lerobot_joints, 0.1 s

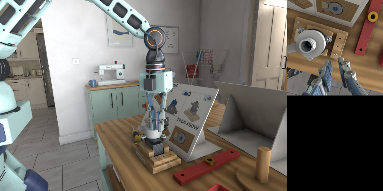R joints 17 38 -7 92 6 50 120, 531 -198 164, 0 0 -100, 56 -83 0, 18. Torso joints 369. Base. Camera 287 -657 374, 39 90 -20, 91 -40 -4
{"j1.pos": 16.7, "j2.pos": 38.4, "j3.pos": -7.1, "j4.pos": 92.2, "j5.pos": 6.2, "j6.pos": 49.6, "j7.pos": 119.8, "grip.pos": 13, "t1.pos": 368.6, "forward.pos": 0.0, "left.pos": 0.0, "turn_left.pos": 0.0}

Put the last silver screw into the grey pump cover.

{"j1.pos": 15.3, "j2.pos": 40.9, "j3.pos": -9.9, "j4.pos": 93.9, "j5.pos": 9.1, "j6.pos": 46.1, "j7.pos": 134.9, "grip.pos": 13, "t1.pos": 369.5, "forward.pos": 0.0, "left.pos": 0.1, "turn_left.pos": 0.0}
